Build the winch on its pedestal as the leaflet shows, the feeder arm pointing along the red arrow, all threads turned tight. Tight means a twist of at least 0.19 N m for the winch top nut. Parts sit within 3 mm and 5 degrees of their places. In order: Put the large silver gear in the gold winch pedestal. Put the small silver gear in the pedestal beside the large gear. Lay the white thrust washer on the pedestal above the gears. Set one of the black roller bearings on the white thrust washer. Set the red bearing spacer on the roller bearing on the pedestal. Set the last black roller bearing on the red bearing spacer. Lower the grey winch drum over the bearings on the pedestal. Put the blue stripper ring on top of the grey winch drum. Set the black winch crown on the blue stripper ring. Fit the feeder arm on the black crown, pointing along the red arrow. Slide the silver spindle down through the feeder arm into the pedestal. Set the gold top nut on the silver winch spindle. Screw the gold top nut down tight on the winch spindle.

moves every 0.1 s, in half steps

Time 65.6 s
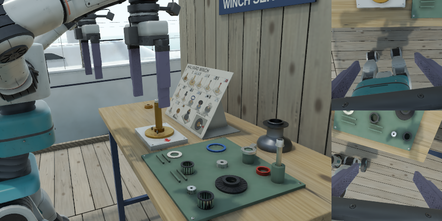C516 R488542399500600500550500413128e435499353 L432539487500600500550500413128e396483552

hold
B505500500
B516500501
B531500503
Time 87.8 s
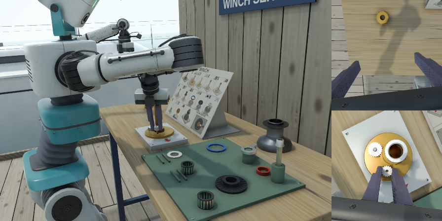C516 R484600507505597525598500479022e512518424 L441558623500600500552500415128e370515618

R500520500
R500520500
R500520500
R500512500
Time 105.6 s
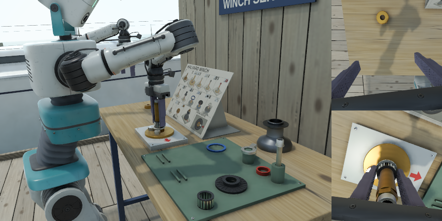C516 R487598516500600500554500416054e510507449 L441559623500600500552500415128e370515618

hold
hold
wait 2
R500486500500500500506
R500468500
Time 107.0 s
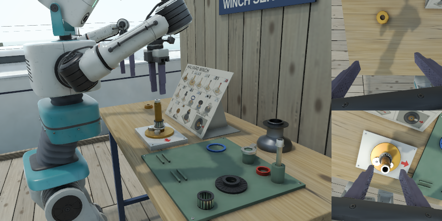C516 R489562516501600500550499414060e505493442 L441559623500600500552500415128e370515618

R577496456499534498500
R585506439498542497500e503508437
R586512429498544497500e501510433
R583516426498542497500e499516434
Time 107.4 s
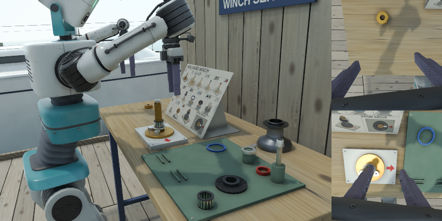C516 R507563503502600498523498403060e506495429 L442558623500600500552500415128e370515618

R582520424498542497500e497518438
R581520423497544495500
R580522424497544495500
R577524423497542495500
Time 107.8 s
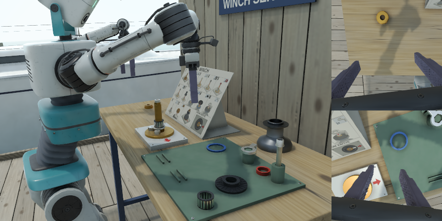C516 R524567487504600496491496401060e505500416 L441558623500600500552500415128e370515618

R576526421498542494500
R575528420498544494500
R575530420498544494500e490518461
R573532421498542494500e491518468
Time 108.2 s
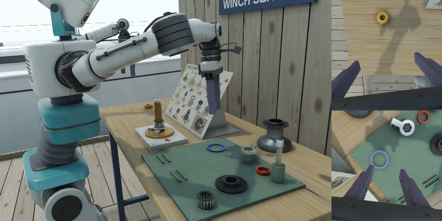C516 R541573469505600493459496409060e503505406 L442558623500600500552500415128e370515618

R571534422500542493500e491518470
R569538421500542493500
R567540420500542493500
R565544419498538494500
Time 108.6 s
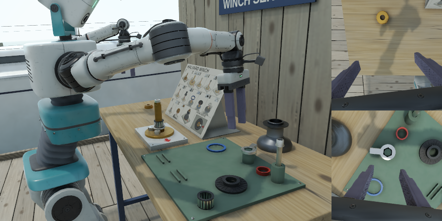C516 R556581451507599492432499427060e502510400 L441559623500600500552500415128e370515618

R561548421500524496500
R553554424499510498500
R542562428499504498500
R530566439
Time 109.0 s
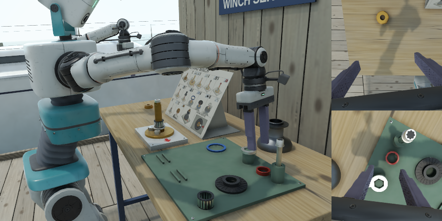C516 R567593435507599490423499436060e502516398 L442559623500600500552500415128e370515618

R515554457
R502538477
R497520492
hold
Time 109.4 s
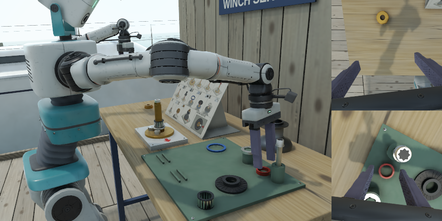C516 R569602428508599490423500436060e501519396 L441559623500600500552500415128e370515618

hold
hold
hold
R500516500
R499532498
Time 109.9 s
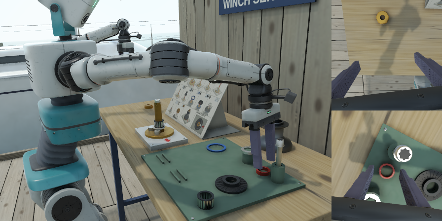C516 R569604428508599490423500436060e501520396 L441559623500600500552500415128e370515618

R499534498
R500524500
R500512500
hold
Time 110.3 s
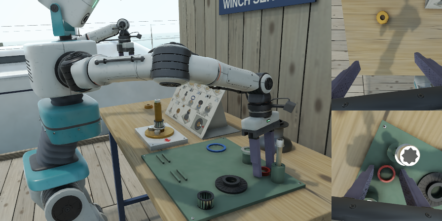C516 R569609428508599490423500436060e502521397 L442559623500600500552500415128e370515618

hold
R500500500500498500471
hold
hold
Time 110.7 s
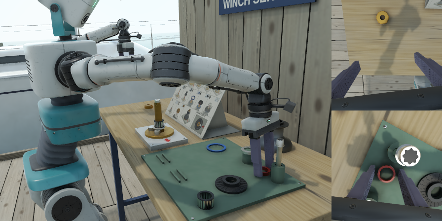C516 R569609428508599490424500435044e502521397 L442559623500600500552500415128e370515618

hold
hold
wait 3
R498468504500498500500
R490434511500496500500
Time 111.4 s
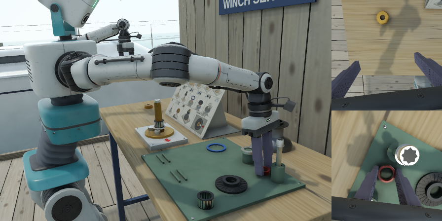C516 R569607428508599490424500435040e501521396 L442559623500600500552500415128e370515618

R474416526500492500500
R458416543501488502500
R448422556501488502500
R439432565499488503500
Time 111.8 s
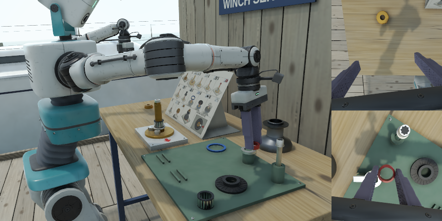C516 R561589437509599492430501429040e498517393 L441559623500600500552500415128e370515618

R432442569498488501500
R431450574500488500500
R429458575501488502500
R428462576501486502500e509474522
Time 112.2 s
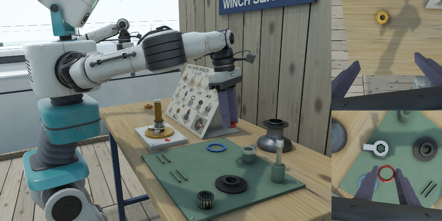C516 R546577453510599492437500423040e499513395 L441559623500600500552500415128e370515618

R426466578501486502500e511470529
R425468580499488503500e515466538
R425472580499488503500e517466549
R424474581501488502500e515468550
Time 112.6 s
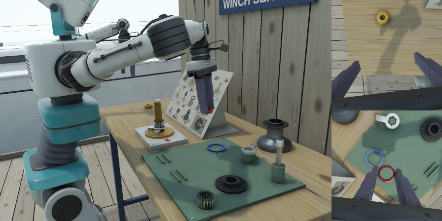C516 R530570470511599492444500417040e502506403 L442559623500600500552500415128e370515618

R424478581501488502500e514468555
R425480580501488502500e513466562
R424482581501486502500e511466569
R424486581501486502500e508468576
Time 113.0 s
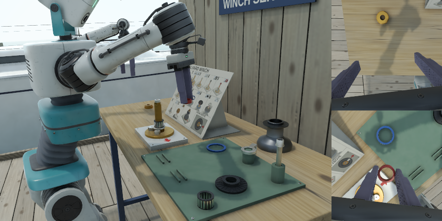C516 R513566488511599493453499412040e505498417 L442558623500600500552500415128e370515618

R424488581502488499500e504470581
R424492581502488499500e500472585
R424498581501488502500e496476590
R427502579501488502500
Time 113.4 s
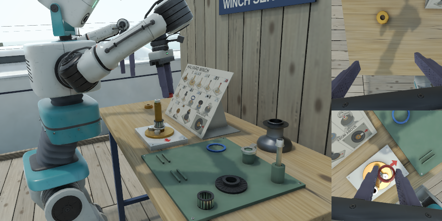C516 R497564506512599494461500408040e505492436 L441558623500600500552500415128e370515618

R441510561501490502500
R460516542501492502500
R481512522
hold
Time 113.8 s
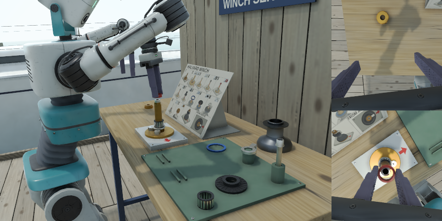C516 R487566516512599495466499406040e504491448 L442559623500600500552500415128e370515618

hold
hold
hold
R502514499
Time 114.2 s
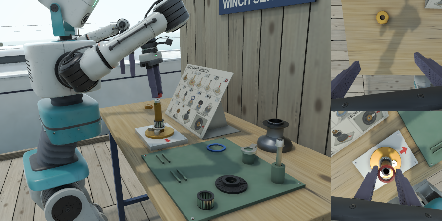C516 R487566516511599495466499406040e504491448 L442559623500600500552500415128e370515618

R502528499
R502534499
R500534500
R500542500
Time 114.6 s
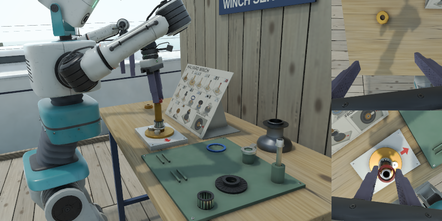C516 R487573516511599495466499406040e505494449 L442559623500600500552500415128e370515618

R500554500e506516510
R500568500
R500574500
R500560500
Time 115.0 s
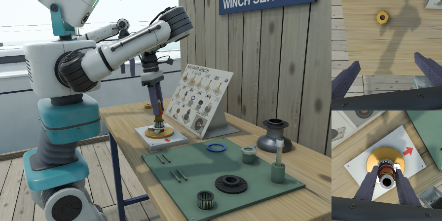C516 R487587516511599495466499406040e507499452 L441559623500600500552500415128e370515618

R500538500502500499500
R500516500
R500504500
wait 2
R500500500500500500512
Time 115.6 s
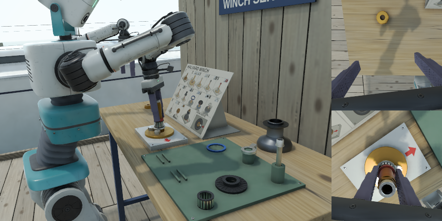C516 R487592516512599496466500406040e508502453 L441559623500600500552500415128e370515618

hold
hold
hold
hold
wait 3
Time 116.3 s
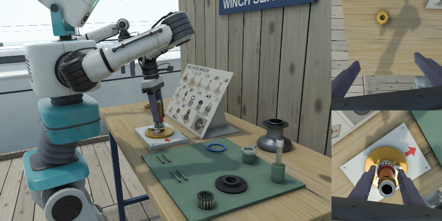C516 R487592516512599496466500406052e508502453 L441559623500600500552500415128e370515618

R500480500500500500510
R503456501
R506442501
R511444498
